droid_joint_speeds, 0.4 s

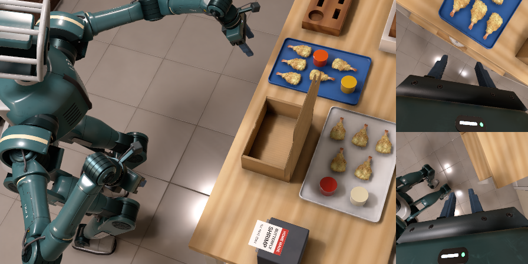R joints 93 71 -51 110 -65 107 -11, 375 -298 208, 18 33 -93, 86 -51 -1, 30. L joints 79 31 -50 69 -125 97 27, 650 264 91, 40 2 -92, 2 -100 -1, 65. Torso joints 253. Base. Camera 751 -949 1563, -14 50 -85, 99 9 -11

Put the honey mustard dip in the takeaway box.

[0.01, -0.01, 0.00, 0.00, -0.01, 0.02, 0.03, 0.72, 0.00, 0.00, 0.00, -0.01, 0.00, 0.00, 0.00, 0.41, 0.000, 0.091, 0.048, -0.116]
